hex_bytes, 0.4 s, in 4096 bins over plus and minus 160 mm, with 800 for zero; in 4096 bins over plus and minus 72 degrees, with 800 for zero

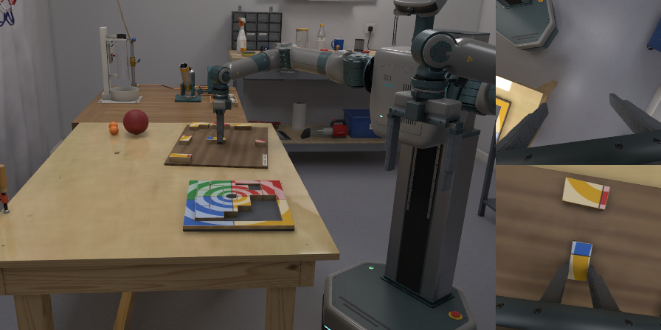R -100 586 2030, 1 100 0, 3 0 100, 38. L 363 361 1006, 0 100 0, 58 0 -81, 128. Base. Camera 620, 1 33 94, 100 -2 0

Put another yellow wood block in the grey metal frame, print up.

7FE8006ED800800800CC2800800800800800800000800800800
